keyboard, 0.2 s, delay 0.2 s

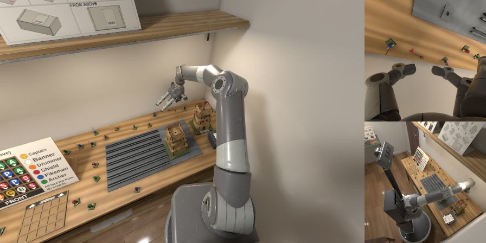R -69 679 757, -26 96 11, -77 -13 -63, 35, tips 0 -33 160, 30 123 158, 0 25 159, -30 124 158. Base. Camera 1646, 0 77 64, 100 0 0

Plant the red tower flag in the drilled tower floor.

> d2 f21 w14 i1 q3 x3 thumb 0 1 0
